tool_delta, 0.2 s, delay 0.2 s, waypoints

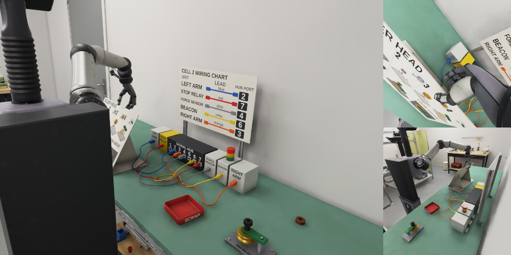R -331 315 1251, -39 86 -32, 67 51 55, 35, tips 12 16 105, 18 63 106, 3 63 105, -11 64 102. Base. Camera 585, 1 32 95, 100 -4 0

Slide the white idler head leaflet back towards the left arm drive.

R500500521500500500500t500500500 B500500500
